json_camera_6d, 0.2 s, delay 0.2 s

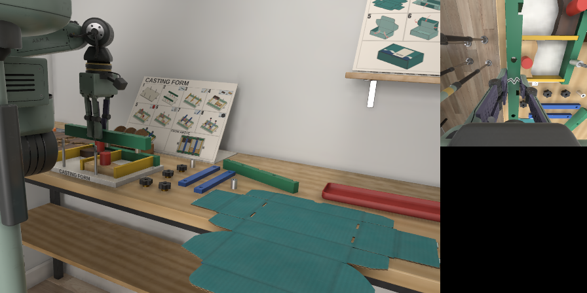R -317 -43 952, -6 97 22, 46 -17 87, 21. Base. Camera 1173, 6 -97 -22
{"arm": {"position": [-0.317, -0.043, 0.952], "rotation": [-0.886, -0.150, 0.439, 0.460, -0.167, 0.872], "gripper": 0.021}, "base": [0.000, 0.000, 0.000]}

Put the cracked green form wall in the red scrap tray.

{"arm": {"position": [-0.316, -0.044, 0.951], "rotation": [-0.886, -0.150, 0.439, 0.461, -0.167, 0.872], "gripper": 0.000}, "base": [0.000, -0.074, 0.000]}
